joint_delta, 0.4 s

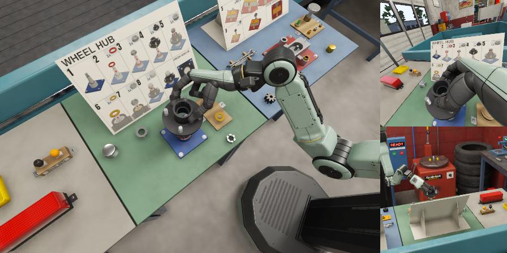R joints 6 19 114 27 -82 37, 697 86 202, 23 69 -69, 95 -31 0, 47, tips 19 22 149, 31 88 150, 7 88 150, -13 52 67. Torso joints 649. Camera 555 319 709, 18 -35 -92, -87 -49 1

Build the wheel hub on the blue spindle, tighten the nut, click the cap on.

R501455453509579457485t507542487i498478494m500480492r500500500
